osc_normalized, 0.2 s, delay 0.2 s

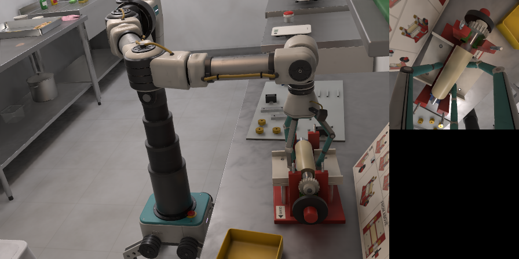R 575 -510 110, 0 0 -100, -100 -8 0, 68, tips 0 -40 199, 35 20 199, -35 20 200. Base. Camera 590 -1459 727, -26 85 -46, 97 22 -13

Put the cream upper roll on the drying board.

[0.000, 0.000, 0.000, 0.000, 0.000, 0.000, 0.39, 0.000, 0.019, 0.000, -0.009, -0.005, 0.000, 0.009, -0.005, 0.000, 0.000, 0.000, 0.000]
